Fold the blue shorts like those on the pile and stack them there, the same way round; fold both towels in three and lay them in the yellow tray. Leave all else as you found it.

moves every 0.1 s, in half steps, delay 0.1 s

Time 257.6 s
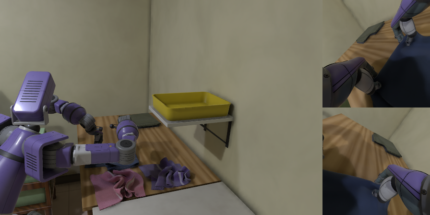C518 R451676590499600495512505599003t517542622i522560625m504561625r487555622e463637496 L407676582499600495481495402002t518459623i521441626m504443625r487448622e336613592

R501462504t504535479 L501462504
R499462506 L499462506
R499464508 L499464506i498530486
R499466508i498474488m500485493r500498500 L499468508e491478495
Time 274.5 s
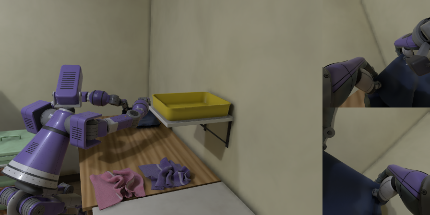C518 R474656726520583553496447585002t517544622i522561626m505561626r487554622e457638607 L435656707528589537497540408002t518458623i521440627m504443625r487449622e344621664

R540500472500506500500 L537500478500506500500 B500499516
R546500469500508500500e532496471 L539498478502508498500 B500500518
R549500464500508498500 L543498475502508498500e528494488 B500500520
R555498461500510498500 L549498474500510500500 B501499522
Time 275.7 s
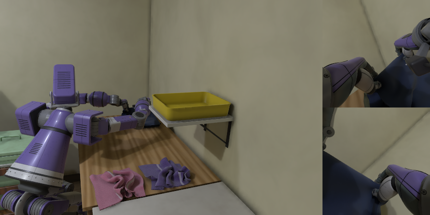C518 R474656726520583553496447585002t517544622i522561626m505561626r487554622e467640606 L435656707528589537498539408002t518458623i521440627m504443625r487449622e346623654

R540500472500506500500 L535498480502508500500 B500500517
R533502477500506500500 L530500483500506500500 B500500515
R527498480500504500500 L524498486500504500500 B500499511
R522500487500504500500 L519500489 B500499508
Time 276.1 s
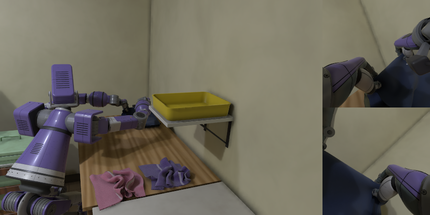C518 R474656726520583553496447585002t517544622i522561626m505561626r487554622e468640606 L435656707528588537497540408002t518458623i521440627m504443625r487449622e346623652

R513502492 L511500494500502500500 B500500506
R505500495
L500500500
hold
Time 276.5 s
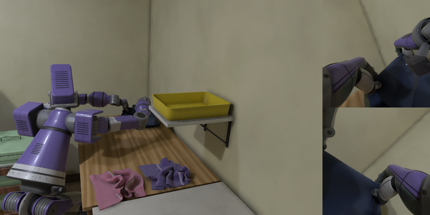C518 R474656726520583553496447585002t517544622i522561626m505561626r487554622e469641606 L435656707527589537497540408002t518458623i521440627m504443625r487449622e346623650

hold
hold
R497504507 L497504507
R494510513 L494508513e497518505
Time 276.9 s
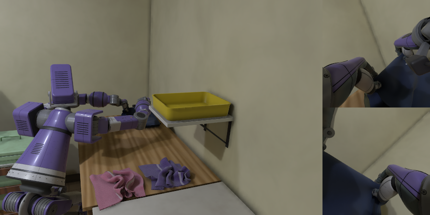C518 R474656726520583553496447585002t517544622i522561626m505561626r487554622e469641606 L435656707528589537497540408002t518458623i521440627m504443625r487449622e346623650

R489516522502500498500 L489514522502500498500e489526508
R488518528 L488518526504500497500e489526508
R486522530504500499500 L486520528504500497500
R487524532504500499500 L488522528504500497500
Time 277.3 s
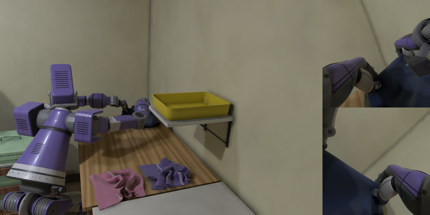C518 R472659730520582553495446584002t517544622i522561626m505561626r487554622e466641610 L433659712528588539498541409002t518458623i521440627m504443625r487449622e345627652

R487524532 L486524530
R487522532504500497500 L487524532502498498500
R489524532 L487524532502498498500
R489526534504500497500 L489524532502500498500
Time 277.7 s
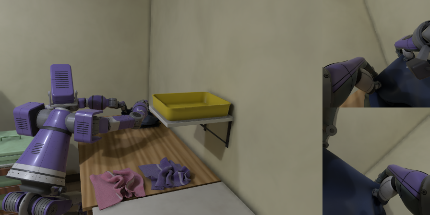C518 R469664737521581555495444583002t517544622i522561626m505561626r487554622e461644616 L430664718529587540499542409002t518458623i521440627m504443625r487449622e344631652

R489526534 L489526532
R489526532504500499500 L489526532502500498500
R492522529 L490522528
R494520525 L491520524
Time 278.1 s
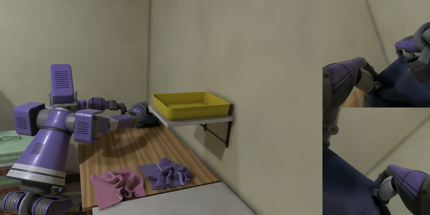C518 R467670744521579557494443582002t517544622i522561626m505561626r487555622e453645622 L428669725530586541499543410002t518458623i521440627m504443625r487449622e344635652

R495514519502500498500m500484492 L494516517
R496512513 L496510513502500500500
R499508508
Rr501498499 L499506504
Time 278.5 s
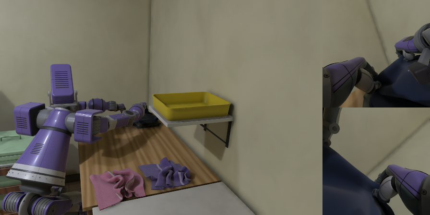C518 R466672747522579558494442581002t517544621i522561626m504561626r487555622e447645627 L427672728531586541499544410002t518458623i521440627m504443625r487449622e344637652

L499506504
R500506502
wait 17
L498504502
R501502504t504531483i498474489m500485493r500499500 L499500504t502466480i498528487m501512494r500500499
R501498504t501514494i499485494m500491496r500502500 L499496506t499482492i499518493m500507497r500496500
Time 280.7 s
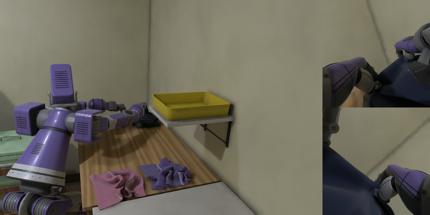C518 R466672747522579558493442581002t517544621i522561626m504561626r488555622e446645627 L427672728531586541499544410002t518458623i521440627m504443625r487449622e344637652

R501494504t499495501i499496498m500497498r500506499 L499492506t497503500i500504497m500499499r500491500
R501492504t498490502i499499499m501499499 L499490504t496506502i499502499m500499500r500493500
R500490502t498485503i499503500m501503499r500509499 L501488504t496513502i500496499m500493500r500490500
R500490502i500502500m501502499r500504500 L501488504t496508501i500499499m500496500r500497500
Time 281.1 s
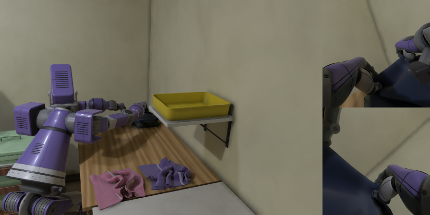C518 R466670748522579558494442581007t516539623i521560625m504561626r488559621e445643628 L427670729531586541499544410007t518462624i521440626m504442625r487442622e345636652

R502488502t499485501i500508499m500508499r500507500 L500488502t497512500i500494499m500492500r500493500
R500488500t499492501i500502500m500502500r500501500 L500488502t499503499i500499499m500499500r500499500
R500488500t500488499i500506500m500506500r500506500 L500488502t500505499i500494500m500495500r500494500
R500490500t500493499i500504500m500505500r500505500 L502488502t501504500i500494500m500494500r500493500
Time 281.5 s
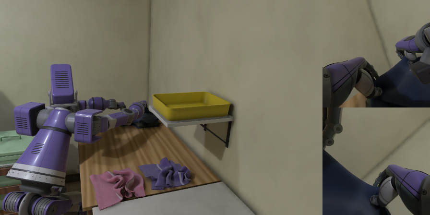C518 R466668748522579558494442581028t514523625i521566625m504566625r487566621e445642628 L427668730531586541499544410024t514474624i521435625m504435625r487436622e345635652

Rt501499499i500504500 Lt501504500m500494500
R500498500t500504500
R500500500
hold
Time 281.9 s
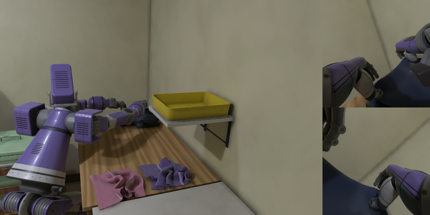C518 R466667748522579558494442581036t515520624i521570625m504571625r487571621e445642628 L427666730531586541499544410033t515477624i521429625m504429625r487429622e345635652

Rt500501500
hold
hold
R500486498t500499500i500501500r500501500 L500486498t500501500i500499500m500499500r500499500
R500472498t500498500i500503500m500502500r500503500 L500470498t500503500i500497500m500497500r500497500
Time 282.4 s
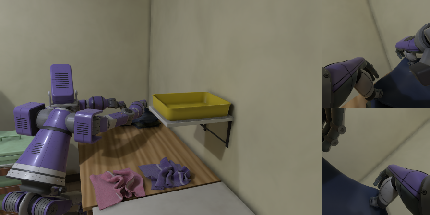C518 R466666748522579557494442581033t515522624i521571625m504571625r487571621e445642628 L427666730531586541499544410033t515477624i521429625m504429625r487428622e345635652

R499456494 L499454494
R499448490500500502500t500498500i500503500m500503500 L499448492498502500500
R499444482495502505500r500501500 L498450488495506507500
R502448475487504508500 L498456484492510511500
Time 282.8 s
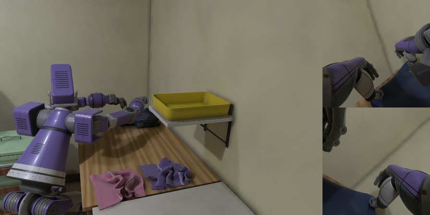C518 R466657747522579557494443582038t515520624i521574625m504574625r487574621e448639626 L427657729531586540498543410039t515480624i521426625m504426625r487426622e344631652

R503452469485504510500 L497464478488512514500
R504456461484504513500t500499500e529464479 L492464477486512516500t500501500i500499500r500499500
R507460452482504513500 L490470473486514516500
R508462446481504511500 L488472472488514516500
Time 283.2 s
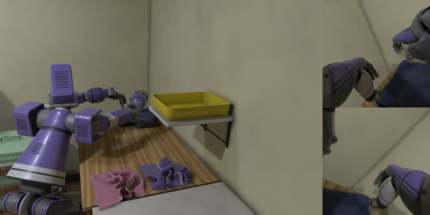C518 R466648739517586548501452587040t515520624i521575625m504575625r487575621e453633623 L425650724524592531486535407040t515480624i521426625m504426625r487425622e343625652

R509468442483504511500 L485478470488512514500e484474502
R509472440485504510500r500501500 L485480470488510514500m500499500e488472500
R511476438485504510500 L485482468490510514500
R511480436487504508500 L485484466490512514500
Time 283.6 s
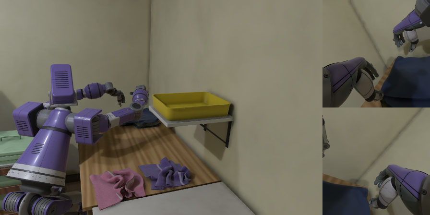C518 R468641727512592537507462592040t515519624i521575625m504575625r487575621e461628616 L422645717516596521475525406041t515481624i521425625m504425625r487425622e340619653

R511486438487504508500 L483490468490510512500e478480501
R511488438487502508500 L481492468491508509500
R511490436487502508500e530490455 L481494468492508511500
R513490435489502508500 L483494468491508509500t500501500
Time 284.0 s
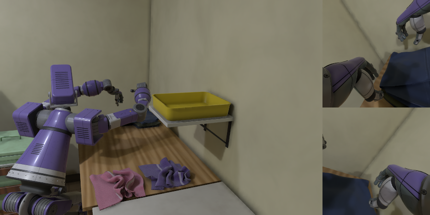C518 R470639713507596529511471595040t515519624i521575625m504575625r487575621e468627608 L418643710510598514467517407041t515481624i521425625m504425625r487425622e336615653

R511494440489502506500 L485496470491508509500
R509500452491502505500 L486500476493506507500
R507500465495502505500 L489498483495504505500
R506500473496502503500 L492498487497504505500
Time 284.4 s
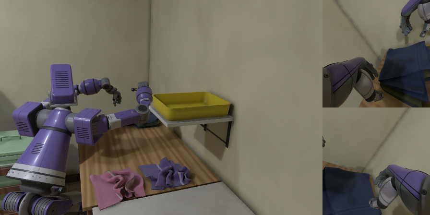C518 R472638701504597522514477596040t515519624i521575625m504575625r487575621e473625599 L415643704505599509461510408041t515482624i521425625m504425625r487425622e333613654

R502500486496500503500 L497500492
hold
hold
hold
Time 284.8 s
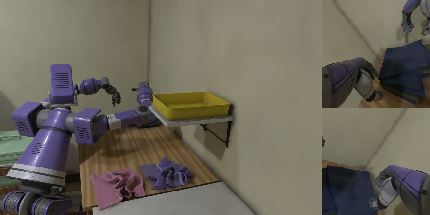C518 R472638699502598521514479597040t515519624i521575625m504575625r487575621e475626597 L414642703503600508460508409042t515482624i521425625m504425625r487425622e332613654

R485504492t500499500i500501500m500501500 L482502491500498500500i500499500r500499500
R465508481498502500500t500498500r500501500 L463506481498496500500t500501500m500499500
R447510472494502499500i500501500 L442510474498494500500
R436512465492502501500i500501500m500501500r500502500 L431512470498494500500t500502500i500499500m500498500r500499500
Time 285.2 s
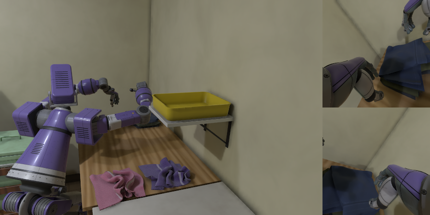C518 R468639696502598520515480597042t514518624i521575625m504576625r487576621e475626596 L409643700503600507462508408042t515482624i521425625m504424625r487424622e328613655

R426514463492502501500i500501500 L422512465496494501500m500499500e419498510
R421516459492502501500t501499500i500502500m500502500 L417514462494494501500i500498500m500499500r500498500
R419514458492502501500 L413514461496492503500
R421516457492502501500t500498500r500501500e498492502 L415516460496492503500t501501500m500499500
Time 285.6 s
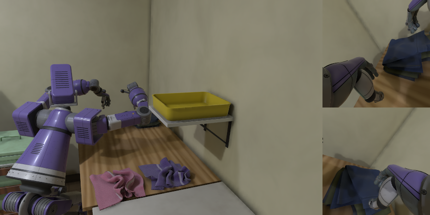C518 R450642687502599514517486598045t515517624i521577625m504577625r487577621e476627594 L390646692502600506467506406046t514483624i521423625m504423625r487422622e307614657

R419516458492500501500i500501500e497490505 L415514460494492501500m500499500
R418516456490502501500t500498500i500501500m500501500r500502500 L411516461494492501500t500502500i500499500m500498500r500499500
R419516458490502503500 L413514461496492503500
R417518458492502503500t500498500i500502500m500502500r500502500 L413516461496492503500i500498500r500498500
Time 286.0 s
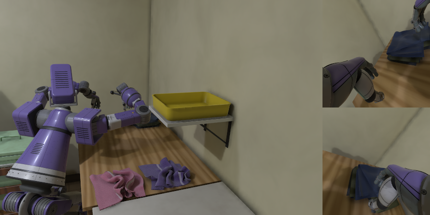C518 R435645679502600509519491598048t515515624i521578625m504578625r487579621e476625595 L375649685502600504472504404048t515485624i521422625m504422625r487422622e294616656

R419516458492502501500t500499500 L413514461496492503500t500501500m500499500e421506473
R421514457492502501500t500499500 L415514462494492501500t500501500m500499500e427504469
R427514460492500501500 L422512465494494501500e428506466
R439512469492500501500t500499500r500501500 L437510469496494501500t500501500i500499500m500499500r500499500
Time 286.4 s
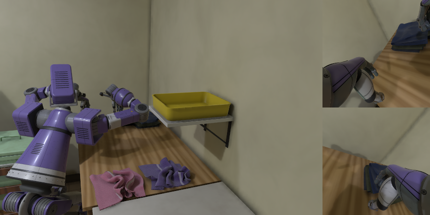C518 R418648669501600504520496598050t515514624i521580625m504580625r487580621e473624600 L357652677501600501477502403050t515486624i521421625m504420625r487420622e278618650

R454510477 L452508477498496502500
R467508483496500501500 L465506485498498502500
R482504491 L481504493
hold
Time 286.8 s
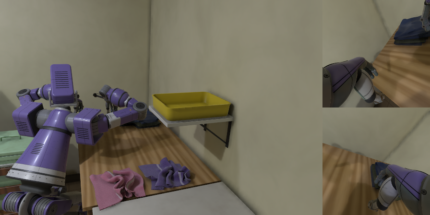C518 R409650665500600501520499598051t515513624i521580625m504580625r487581621e469623606 L347654672501600500480500402052t515486624i521420625m504420625r487419622e268619645

hold
hold
B498499498
B493497491
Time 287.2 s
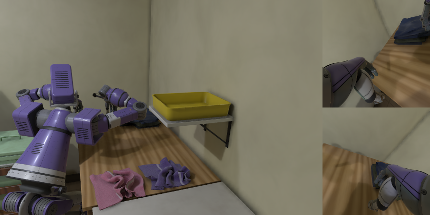C518 R409650665500600500520499598051t515513624i521580625m504580625r487581621e469623606 L347654672500600500479500402052t515486624i521420625m504420625r487419622e267620645

B486494481
L501498496 B478491470
B470489461
B464486452
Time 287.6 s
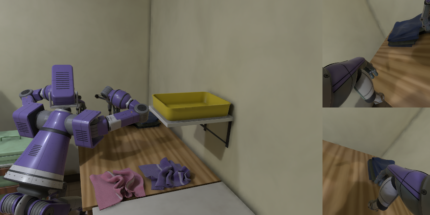C518 R418650654500600500526500596051t515513624i521580625m504580625r487581621e473623595 L356654665500600500473500404052t515486624i521420625m504420625r487419622e273620643

B457484443
B451482435
B447481430
B442480424
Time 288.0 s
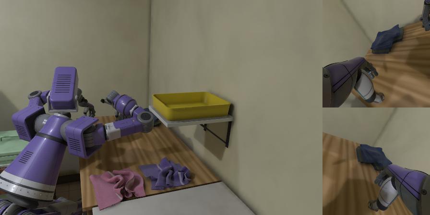C518 R438650622500600500542500591051t515513624i521580625m504580625r487581621e481623558 L379654644500600500458500409052t515486624i521420625m504420625r487419622e292620637

B439479419
B436478416
B436478416
B436478415
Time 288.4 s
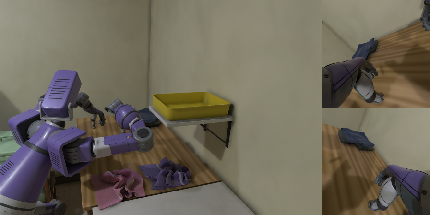C518 R456650573500600500562499579051t515513624i521580625m504580625r487581621e483623502 L403654608500600500438500422052t515486624i521420625m504420625r487419622e316620622

B436479415
B438479418
B440479422
B446481429
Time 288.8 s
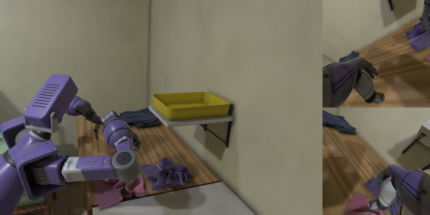C518 R461650520500600500579499561051t515513624i521580625m504580625r487581621e471623443 L419654566500600500421500439052t515486624i521420625m504420625r487419622e338620600

B450482434
B456484440
B461485448
B467487456
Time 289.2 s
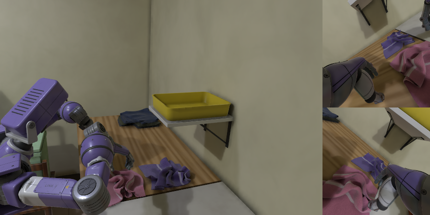C518 R457650479501600500589499546051t515513624i521580625m504580625r487581621e451623400 L424654532500600500411500455052t515486624i521420625m504420625r487419622e351620580

B475490467
B483493477
B491496487
hold
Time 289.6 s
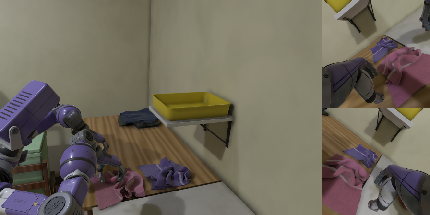C518 R452650459501600500593499537051t515513624i521580625m504580625r487581621e437623379 L424654515500600500407500463052t515486624i521420625m504420625r487419622e357620568

hold
hold
hold
hold
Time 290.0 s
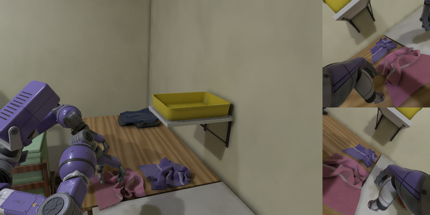C518 R452650459501600500593500537051t515513624i521580625m504580625r487581621e436623377 L424654515500600500407500463052t515486624i521420625m504420625r487419622e357620567

R494512503t500501500r500499500 L500510498t500499500i500501500m500501500r500501500
R491526505500498500500t500502500i500498500m500498500r500497500 L497522496500498500500t500498500i500502500m500503500r500502500
R487540508t501508500i500496500 L497534492t501493499i500504500
R485546508500498500500t500502500i500498500 L499540492500496500500t500498500i500502500r500502500
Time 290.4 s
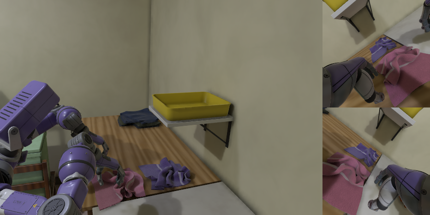C518 R451654460501600500593500538049t515515624i521579625m504579625r487579621e437624377 L424657514500600500407500462049t515485624i521421625m504421625r487420622e358621567

R485556508t500506500i500497500m500498500r500498500 L497548492t500495500i500503500m500502500r500503500
R487562506500498502500t501514498i500491499m500495500r500498500 L497552494500496500500t501486498i499508499m500505499
R490564503t500501500i500499500m500500501 L497556496t500499500i500501500m500501499
R496562503500498500500t500496500m500499500e499526494 L500556498t500504501m501500500e500522502
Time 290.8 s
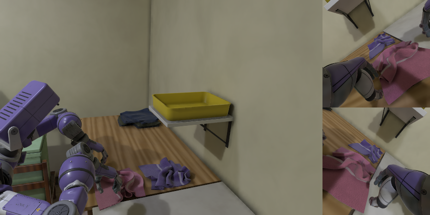C518 R448666461500600500592500539033t516525624i521572625m504575625r487577621e437630378 L423667513500600500408500460034t516475623i521427625m504425625r487423622e359625567

R498556500t499492501 L500550500m500499501
R498548500 L500542500
R498536500 L500532500
R500526500 L500524500
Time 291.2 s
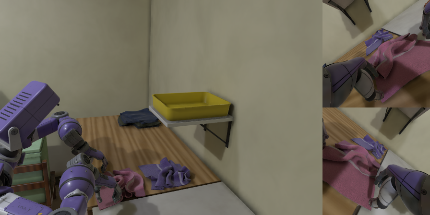C518 R448677461500600500592500540042t515519624i521576625m504575625r487576621e437636377 L423677513500600500408500460043t515482625i521424625m504424626r487424622e359630567

R500514500 L498514500
hold
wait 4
R502500502 L502498502
hold
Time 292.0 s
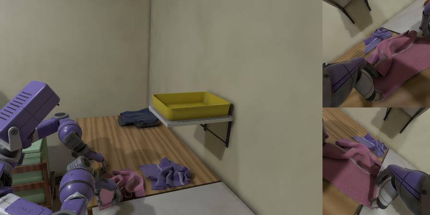C518 R448679461500600500592500540042t515518624i521576625m504575625r487576621e437638377 L423679513500600500408500460043t515482625i521424625m504425626r487424622e359632567

hold
hold
L500502500
R500504500 L500504500
R500506500 L500506500
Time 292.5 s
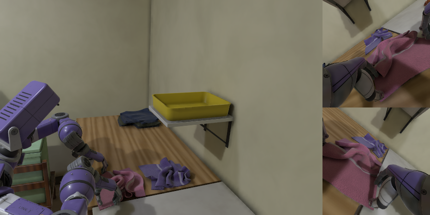C518 R448679462500600500592500540042t515518624i521576625m504575625r487576621e437638377 L423679513500600500408500460043t515482625i521424625m504425626r487424622e359632567

R500508500
R500506500 L500504500
R500506500 L500506500
R500508500 L500506500
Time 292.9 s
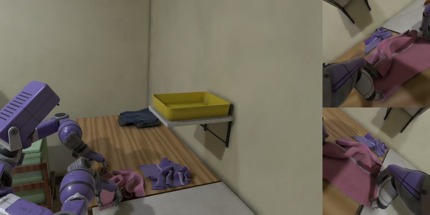C518 R448681462500600500592500540042t515518624i521576625m504575625r487576621e437638377 L424680513500600500408500460043t515482625i521424625m504425626r487424622e359632567

R500508500 L500506500
R500508500 L500506500
R500508500 L500508500
Rm500501501
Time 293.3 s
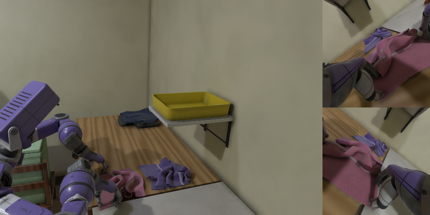C518 R448682462500600500592500540042t515518624i521575625m504575625r487576621e437639377 L423681513500600500408500460043t515482625i521424625m504425626r487424622e359633567

L500506500
Li500500501m500499500
hold
Rt500499500
Lt499500500
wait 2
Rt501505500i500497500m500499500r500495500 Lt500495499i500504499m500501500r500505500
Rt501518497i500490499m500495499r500494500 Lt501485497i500509498m500504499r500507500
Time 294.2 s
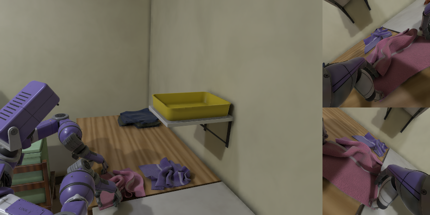C518 R448682462501600500592500540042t515518624i521575625m504575625r487576621e437639377 L424681513501600500408501460043t515482625i521425626m504425625r487424622e359633567

Rt503530491i500483496m500491497r500494500 Lt502477494i499514497m500506498
Rt503529491i500483496m500490498r500495500 L500506500t502478494i499513497m500507498r500504500
Rt501516495m500492499r500494500 Lt502478492i499515496m500508498r500504500
Rt500500502i500497500m500496501r500494500 L498504500t501490498i500508499m500506500r500504500
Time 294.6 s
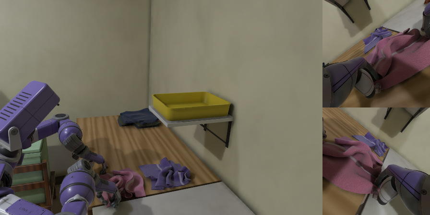C518 R448682462500600500592500540005t517544618i521562623m504566623r487569621e437639377 L424682513500600500408500460010t517460619i520438623m504431623r487431622e359633567

R500504500t499496503i500498501r500494500 L498504500t500500502i500503501m500503501r500504500
R500506500t499494503r500495500 L500506500t499504503i500502501r500505500
Rt499494503i500499501r500496500 Lt499505502m500501501r500506500
Rt500494502i500501501m500499501r500497500 Lt499505502i501500501
